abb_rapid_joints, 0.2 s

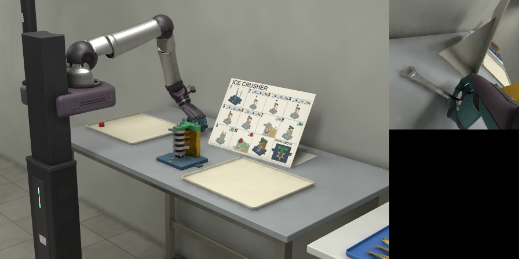R joints 10 76 26 77 96 -62 -38, 603 -53 15, 0 -2 -100, 17 -99 2, 1, tips 18 34 106, 19 56 107, 7 45 64, -10 42 57, -22 41 52. Torso joints 861. Base. Camera -1142 -1862 813, 66 69 -30, 72 -69 0
MoveAbsJ [10.3,76.0,25.8,77.5,95.8,-61.8,-37.9], vmax, fine, tool0;
g_MoveTo 1.3;
Set_thumb [18.0,34.2,106.1];
Set_index [19.0,56.2,107.0];
Set_middle [6.7,44.9,64.4];
Set_ring [-10.4,42.0,57.4];
Set_little [-21.6,41.1,52.2];
Set_torso [860.6];
Set_base [0.0,0.0,0.0];

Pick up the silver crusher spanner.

MoveAbsJ [10.5,75.3,26.1,77.8,96.1,-62.1,-38.4], vmax, fine, tool0;
g_MoveTo 0.0;
Set_thumb [18.6,37.5,104.6];
Set_index [19.5,53.2,105.5];
Set_middle [6.7,45.0,64.4];
Set_ring [-10.5,42.2,57.2];
Set_little [-21.3,41.1,52.0];
Set_base [0.0,-0.1,0.0];
